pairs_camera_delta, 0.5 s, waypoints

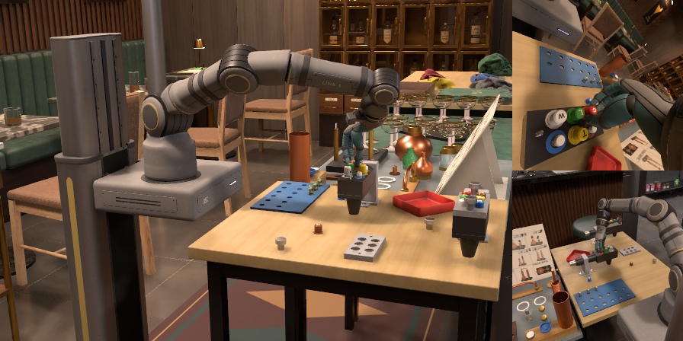R 232 -22 1503, 3 96 26, -35 -24 91, 17, tips 13 26 105, 20 56 106, 5 55 106. Base. Camera 488, -3 -97 -25

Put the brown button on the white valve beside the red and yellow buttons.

position x=-3 y=-16 z=-8 rotation rx=-0.7 ry=+0.0 rz=+0.2 grip=+3 thumb thumb_x=+0 thumb_y=-3 thumb_z=+0 index index_x=+0 index_y=+0 index_z=+0 middle middle_x=+0 middle_y=+1 middle_z=+0
